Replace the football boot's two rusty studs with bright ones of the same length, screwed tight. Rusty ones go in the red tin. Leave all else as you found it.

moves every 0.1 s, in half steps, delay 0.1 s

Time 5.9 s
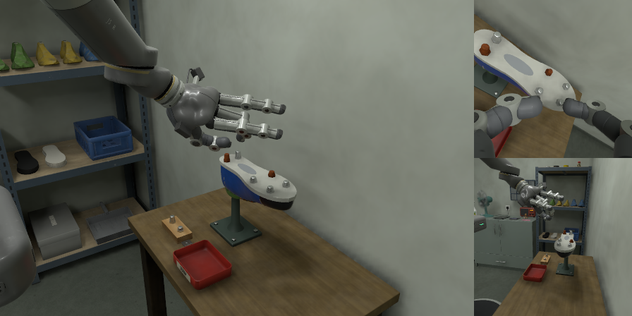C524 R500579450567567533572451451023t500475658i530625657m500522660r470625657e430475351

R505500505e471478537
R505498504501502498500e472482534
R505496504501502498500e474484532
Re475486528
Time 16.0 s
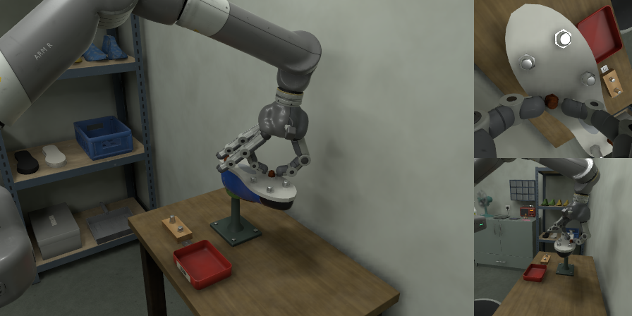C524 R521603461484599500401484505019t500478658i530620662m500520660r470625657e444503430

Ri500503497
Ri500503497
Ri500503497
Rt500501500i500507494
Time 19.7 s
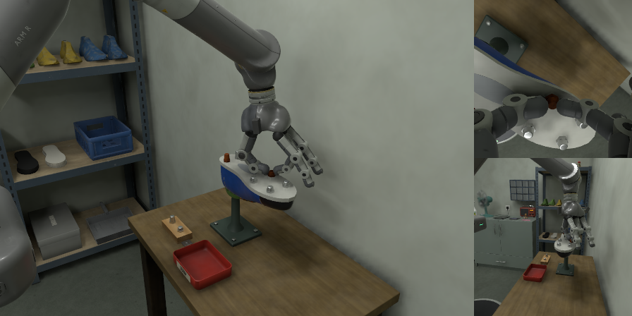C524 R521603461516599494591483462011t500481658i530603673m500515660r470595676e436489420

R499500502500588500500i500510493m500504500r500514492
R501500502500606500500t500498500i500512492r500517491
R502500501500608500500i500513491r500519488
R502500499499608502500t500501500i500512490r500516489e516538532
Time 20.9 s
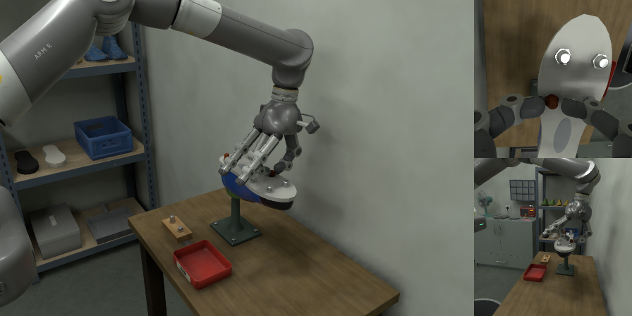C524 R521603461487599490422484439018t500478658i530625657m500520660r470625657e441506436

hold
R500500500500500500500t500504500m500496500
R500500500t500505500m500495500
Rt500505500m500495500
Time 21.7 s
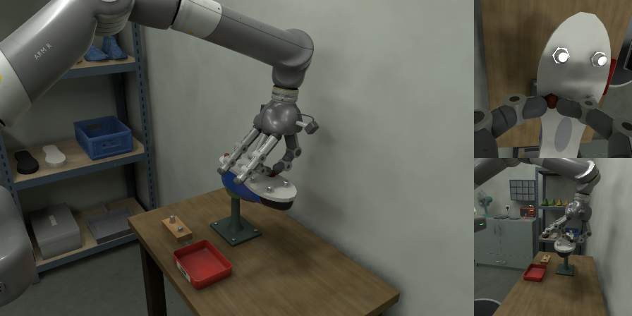C524 R521603461487599490422484440010t500480658i530625657m500513660r470624657e441506436

R502500501500492500500t500517490i500493506m500477484r500493506
R500500500500450500500t500518488i500493506m500474481r500492506
R500502500500406500500t500520488i500492506m500472481r500492506
R500502500499388502500i500492506r500492506
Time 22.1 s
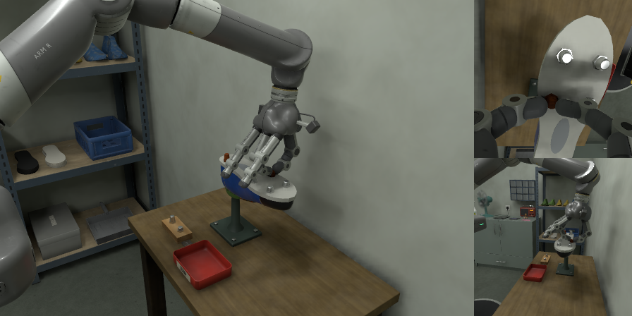C524 R521603461489599488433484428008t500481658i530619662m500513660r470618663e440505435

R498502499499386502500i500492506r500492505
R498502499500386500500i500492505r500492505
R498502499500384500500i500493505r500492505
R499502498500384500500r500492505
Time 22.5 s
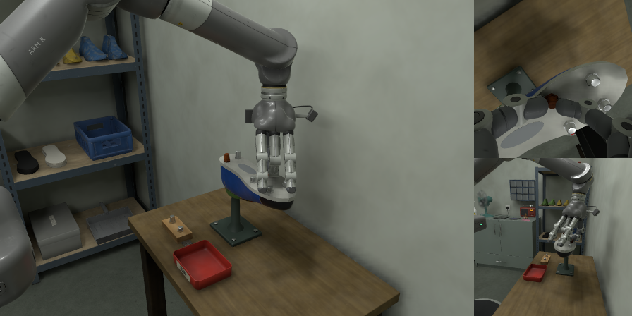C524 R521603461502599484511484402008t500482658i530609669m500513660r470608669e437499431

R499502498500386500500i500496502r500492504
R499502498500388500500i500501499r500493503
R499502498499390502500
R499502498499396502500i500498501m500471480r500497502
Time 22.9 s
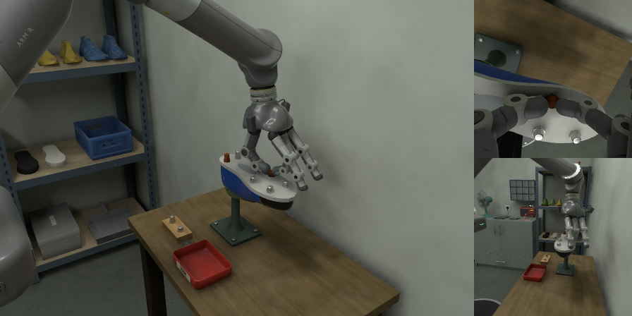C524 R521603461515599493588483456008t500482659i530605672m500513660r470597675e436489419

R499502498500402500500
R498502499500428500500
R500502500500466500500i500497501
hold
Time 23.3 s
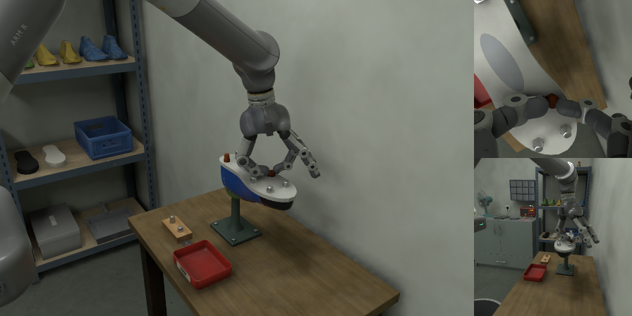C524 R521603461517599503597483516008t500482659i530602673m500513660r470595676e438486412

Ri500497501
Ri500496502
Rt500510494i500498501m500484491
Rt500501500i500502499m500499500
Rt500498500m500501500
Rt500497500i500502499m500503500
R498502499499524502500t500496500m500504500
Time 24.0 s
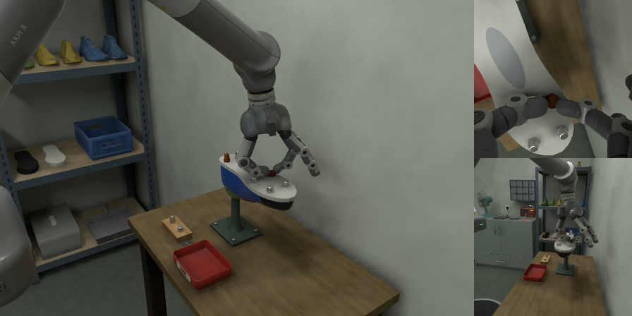C524 R521603462517599503597483518010t500481659i530600674m500514661r470595677e439486412

R498500499499564502500t500496500i500507496m500506500r500509496e493510525
R499500502500590500500i500515490r500517491
R502500501500600500500t500499499i500516490r500521487
R502500501498602499500i500514490r500515489
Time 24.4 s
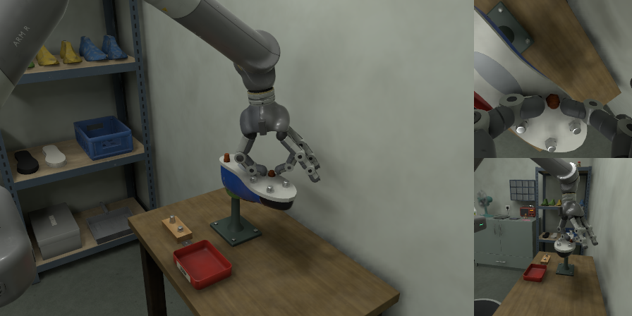C524 R521603461515599495593484468019t500478659i530610668m500520661r470608670e437489419

R502500501498602499500i500510492m500499500r500510492
R499500502498602499500i500507494r500509492
R500500500500600500500r500509492
R502500501500600500500r500508493
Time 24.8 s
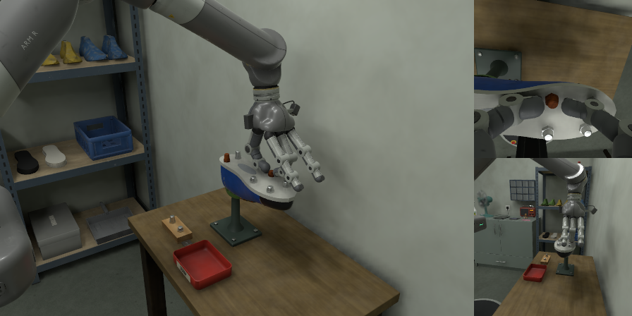C524 R521603461507599485543484411019t500478658i530623658m500520660r470619662e437496429

R502500499498602499500i500501499r500505496
R500502500498602499500i500501499r500504496
R500502500500600500500r500501499
R501500498500600500500
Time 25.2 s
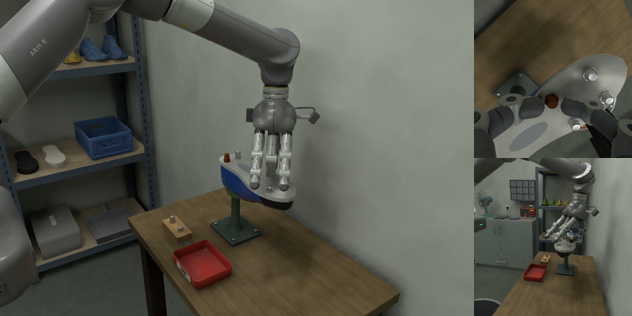C524 R521603461496599484477483404019t500478658i530624657m500519660r470624658e439502433

R502500499500600500500
R500500500500600500500
R501500498500602500500
R501500498500582500500
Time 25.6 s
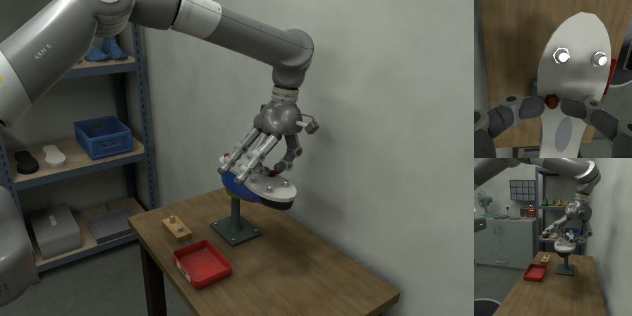C524 R521603462485599493411484457018t500478658i530625657m500519660r470625657e441508437

R501500498500540500500
hold
hold
Rt500503500m500496500
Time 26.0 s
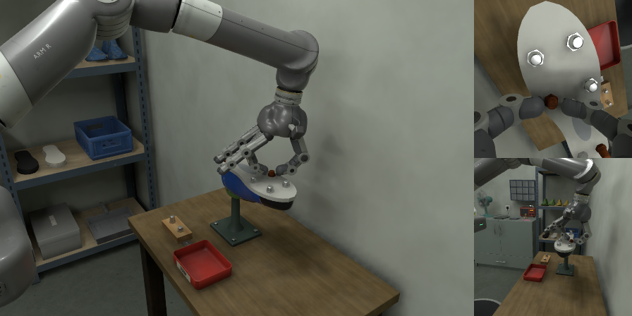C524 R521603461484599497403484483018t500478658i530625657m500519660r470625657e440508437

R500500500500500500500t500505500m500495500
Rm500494499
Rt500504500m500494499
Rt500499500m500498500
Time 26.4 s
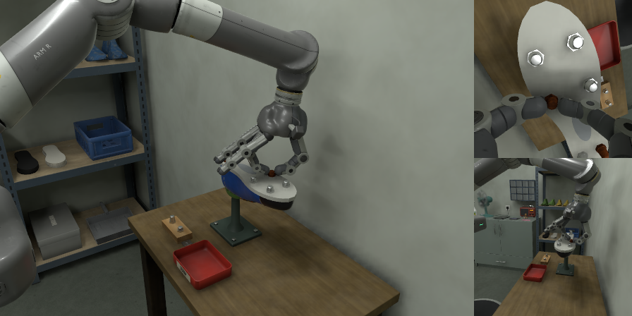C524 R521603461484599497403484483010t500481658i530625657m500515660r470625657e440508437

Rt500505496i500497503m500490494r500497502
Rt500512492i500494505m500480487r500494505
R500500500500492500500t500518489i500493506m500473481r500493506
R500500500500454500500i500492506r500492506
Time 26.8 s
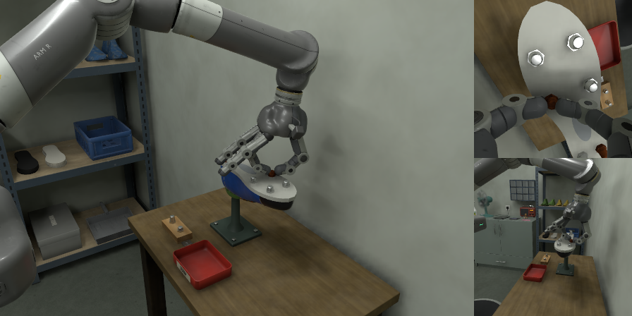C524 R521603461484599496403484480008t500481658i530620661m500513660r470619661e440508437

R500500500502412501500t500519489i500492506m500472481r500492506
R500500500501392502500i500492506r500492506
R498502499499390502500t500519488i500492505r500492505
R498502499500392500500i500492505m500472480r500492505
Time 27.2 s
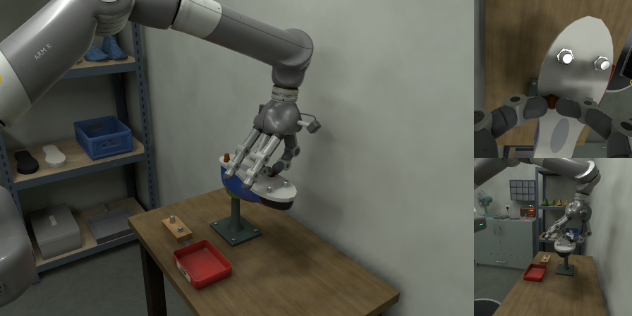C524 R521603461489599488435484426008t500482658i530611667m500513660r470611668e441506436

R498502499500392500500i500492505r500492505
R498502499500392500500i500492505r500492505
R498502499500392500500i500492504e490462468
R498502499500392500500
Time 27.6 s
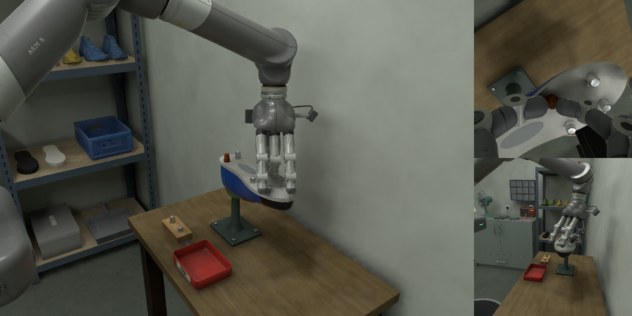C524 R521603461504599484521483404008t500482658i530600674m500513660r470600674e437498430

R499502498499392502500
R499502498499392502500i500497501
R499502498500392500500
R499502498500394500500
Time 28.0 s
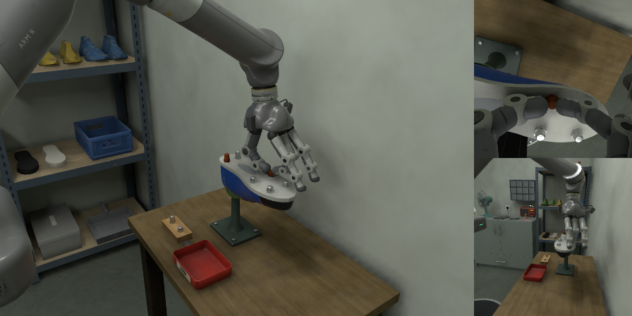C524 R521603461514599490580483442008t500482658i530596676m500513660r470599675e436492424

R499502498499402502500
R499502498499438502500
R499502498500478500500
hold
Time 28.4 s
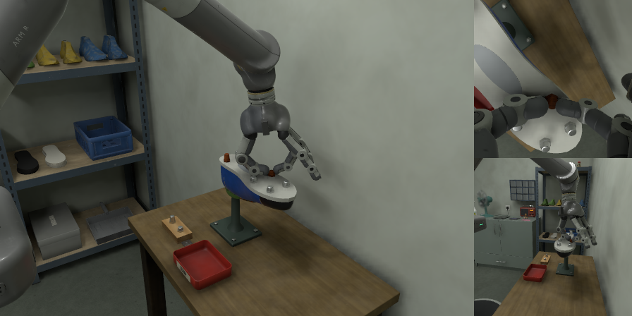C524 R521603462517599499599483497008t500482658i530595676m500513660r470599675e438487414

hold
Rt500511494m500483490
Rt500501499m500498499
Rt500499500m500501500
R498502499502510501500t500497500m500503500
R500500500500546500500t500495500m500503500
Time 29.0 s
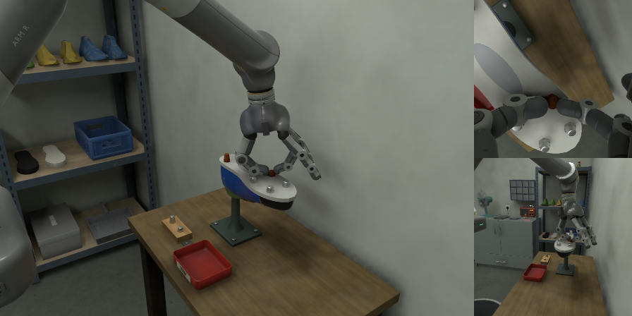C524 R521603462517599499598483494011t500481658i530595676m500515661r470599675e438487414

R500500500500582500500t500495500i500507497m500505500r500506497
R499500504500598500500t500498500i500518490r500514491
R500500500500602500500i500520488r500518488
R502500499498602499500i500518488r500516488
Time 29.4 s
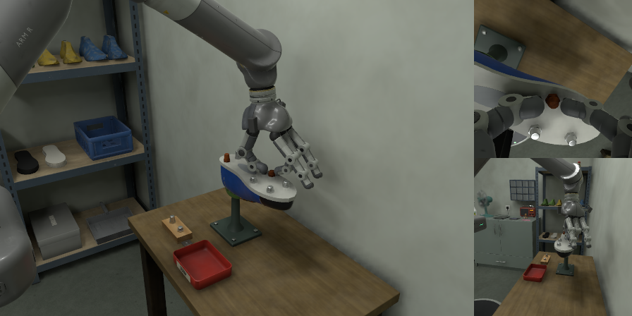C524 R521603461512599489572484432019t500477658i530610668m500520661r470611668e436492424

R502500501498600499500i500513491r500512491
R501500502500600500500i500508493r500507494
R502500501500602500500i500505496r500504496
R502500499500602500500r500502498
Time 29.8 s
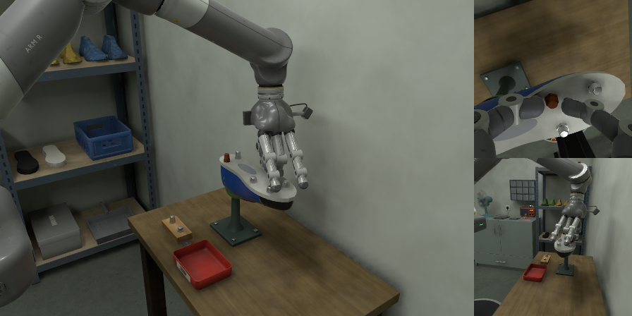C524 R521603461501599484503484401019t500478658i530623658m500520661r470623659e438500432

R500500500499600502500
R500500500499600502500r500501499
R501500498500600500500
R501502498500600500500
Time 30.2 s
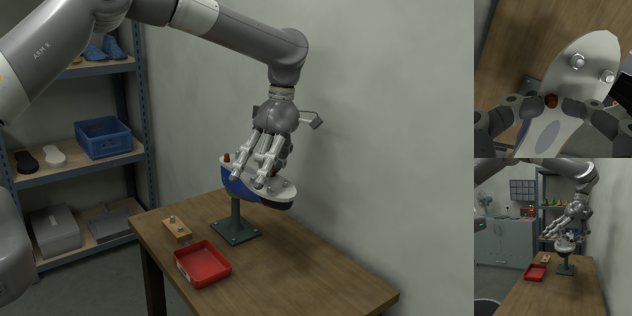C524 R521603461489599488432484428019t500478658i530625657m500520661r470624657e440506436

R501500498500600500500e507510504
R501500498500600500500
R501500498500594500500
R500500500500558500500
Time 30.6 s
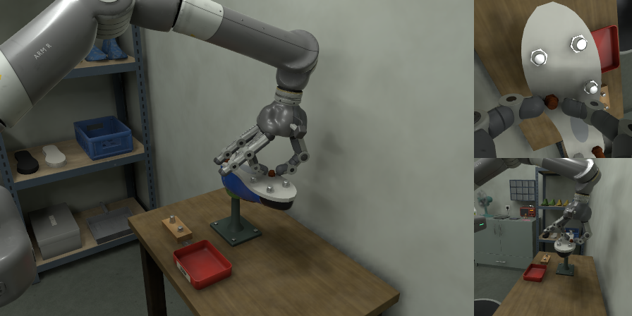C524 R521603461484599499402484494019t500478658i530625657m500520661r470624657e440508437

hold
hold
hold
R500500500500500500500t500505500m500494500
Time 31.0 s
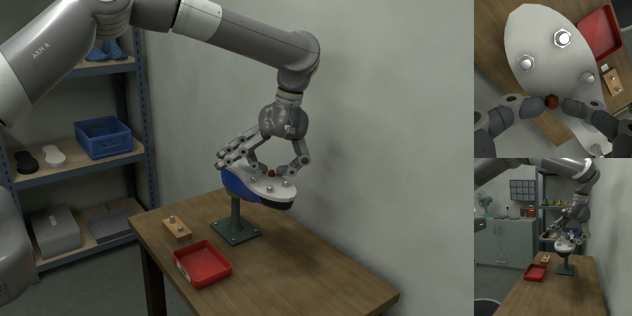C524 R521603462484599501401484502019t500478658i530625657m500520661r470624657e440508438

hold
Rt500505500m500494500
Rt500504500m500494500
Rt500502498m500494497r500500501
R498500499t500508494i500497503m500484489r500496504
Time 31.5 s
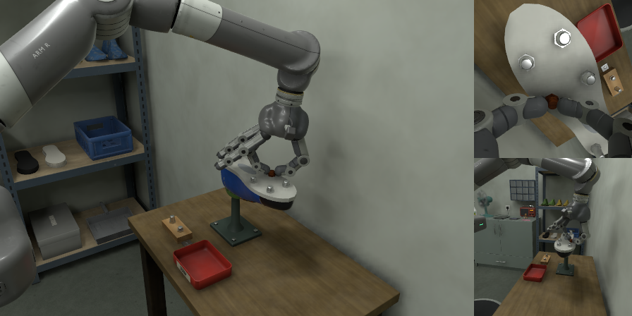C524 R521603462484599501401484503010t500482659i530625657m500515661r470624657e440508438

Rt500515489i500493506m500475481r500493506
R499500498500492500500t500517488i500491508m500473480r500493506
R498500499500452500500t500519488i500492506m500472480r500492506
R498500499499408502500i500491506r500492506
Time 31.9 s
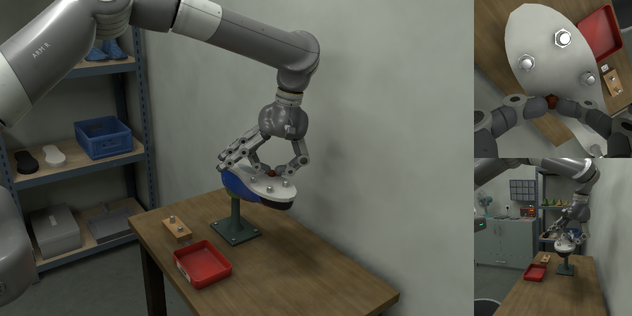C524 R521603462484599500401484500008t500482658i530619662m500513660r470619662e440508438

R498500499499388502500i500494504r500492506
R498502499500384500500i500499501r500492505
R498502499502384501500i500502499r500492505
R498502499499386502500r500493504
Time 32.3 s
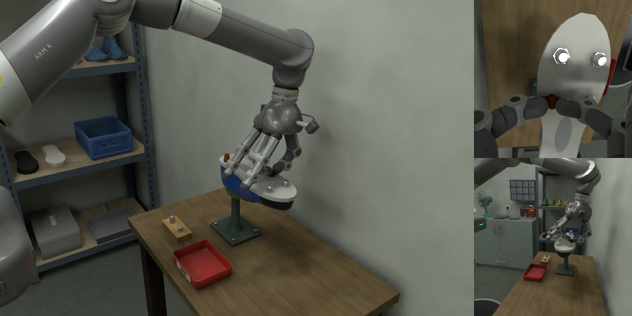C524 R521603461490599487437484424008t500482658i530606672m500513660r470608670e440505435

R498502499499386502500r500493504
R498502499500386500500
R499502498500386500500
R499502498499384502500r500497501
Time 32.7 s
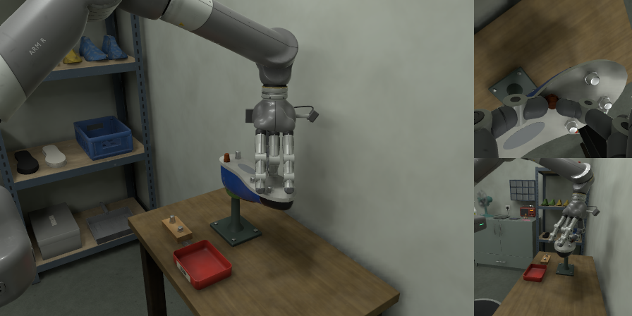C524 R521603461502599484507484402008t500482658i530608670m500513660r470601674e438499432

R499502498499384502500
R499502498500386500500r500497501
R499502498500390500500r500497501
R499502498500398500500
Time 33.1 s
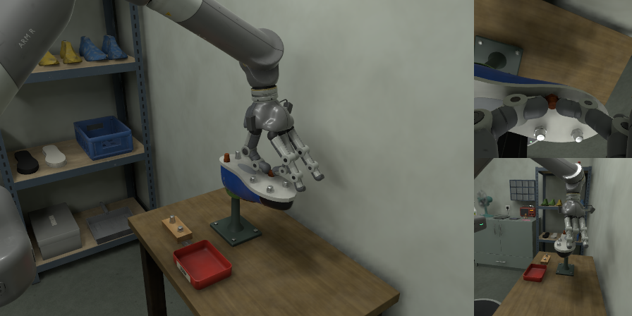C524 R521603461515599492586483452008t500482658i530608670m500514660r470597675e436489420

R499500498500432500500
R499500498500474500500
hold
hold
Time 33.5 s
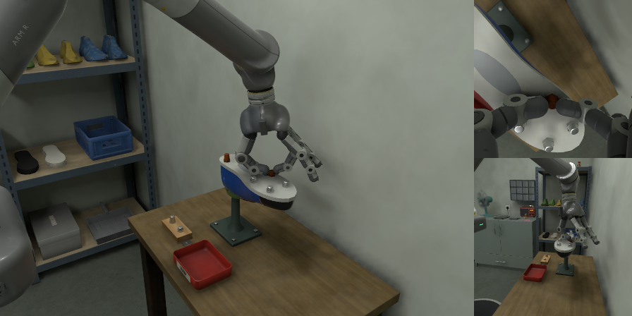C524 R521603462517599498598483490008t500482658i530608670m500514660r470595676e437487416

Rt500512493m500481489
Rt500502499m500496499
Rt500499500m500501500
R498502499500508500500t500497500m500503500
R498502499499544502500t500496500m500504500
R500500500499582502500t500495500i500503498m500505500r500505497
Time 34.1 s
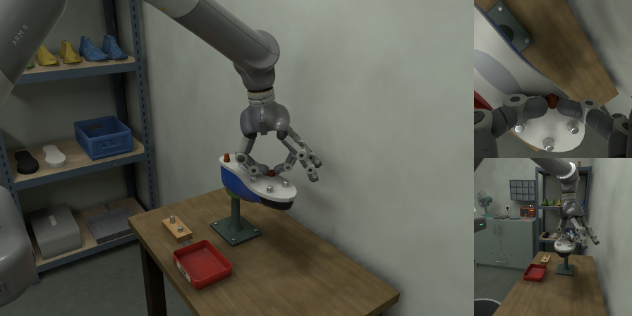C524 R521603461517599498598483487011t500481658i530608670m500515661r470595676e437487416

R501500502500598500500t500497499i500508494m500504499r500516491
R502500501498602499500i500507495m500502499r500517490e501530540
R502498501498602499500t500501500i500505496r500520487
R502500501498602499500t500501500i500511491r500515490
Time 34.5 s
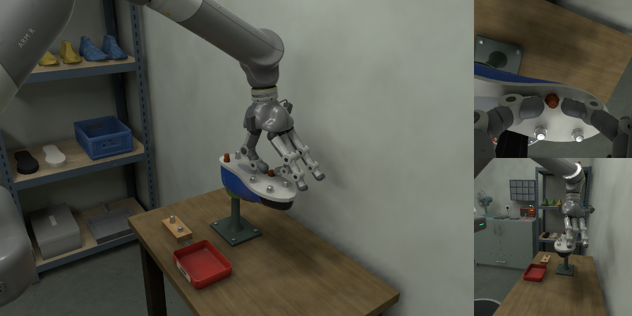C524 R521603461509599487559484421019t500477657i530613667m500520660r470610667e437494427

R500500500500602500500r500510492
R500500500500600500500r500505496
R502500499498600499500i500505496
R502502501498602499500i500503497
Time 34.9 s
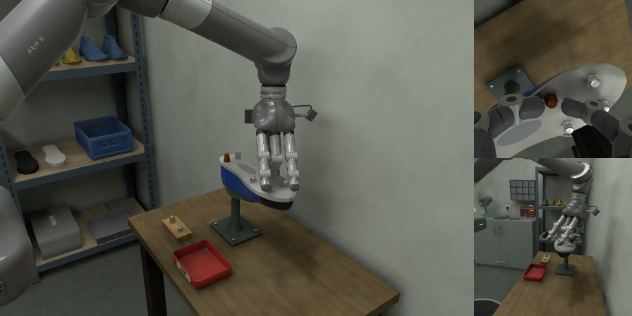C524 R521603461498599484486484402018t500478658i530622660m500520660r470624657e439502433

R500502500500600500500
R501500498500600500500
R501500498500600500500i500501499
R500500500500602500500
